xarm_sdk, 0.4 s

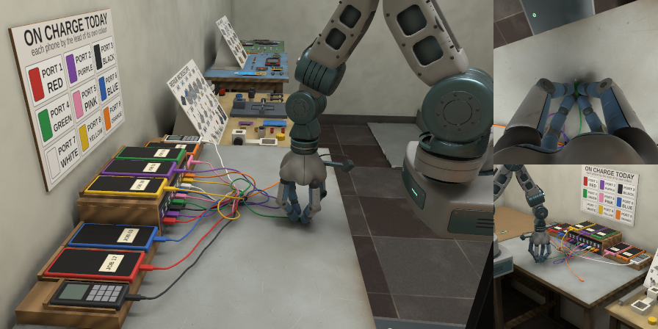R 402 35 23, -2 1 -100, 85 53 -1, 15, tips 0 -17 157, 18 0 157, 0 17 157, -17 0 157. Base. Camera 433 862 530, 11 -90 -42, -99 -12 0
arm.set_servo_cartesian([401.7, 34.7, 23.3, -179.4, -1.0, 121.7])
arm.set_gripper_position(79)
arm.move_thumb(0.0, -16.9, 157.1)
arm.move_index(17.7, 0.0, 157.4)
arm.move_middle(0.0, 17.1, 157.4)
arm.move_ring(-16.6, 0.0, 157.4)
base.move(0.0, 0.0, 0.0)

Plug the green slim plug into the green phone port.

arm.set_servo_cartesian([401.8, 33.9, 20.6, -179.4, -1.0, 121.7])
arm.set_gripper_position(87)
arm.move_thumb(0.0, -17.6, 157.2)
arm.move_index(18.1, 0.0, 157.8)
arm.move_middle(0.0, 17.9, 157.4)
arm.move_ring(-17.6, 0.0, 157.5)
